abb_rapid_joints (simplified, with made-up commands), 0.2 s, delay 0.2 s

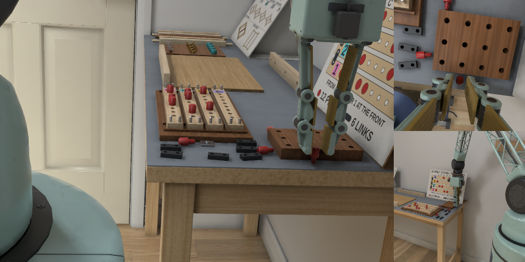R joints 41 40 117 0 23 -41, 534 -444 46, -1 0 -100, -1 -100 0, 23. Torso joints 104. Camera -285 -147 327, 94 -12 -32, -10 -99 6
MoveAbsJ [41.3,40.0,117.4,-0.2,23.1,-40.7], v10, fine, tool0;
g_MoveTo 23.5;
Set_torso [104.4];

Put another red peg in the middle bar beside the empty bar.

MoveAbsJ [41.3,40.5,117.8,-0.3,21.9,-40.6], v20, fine, tool0;
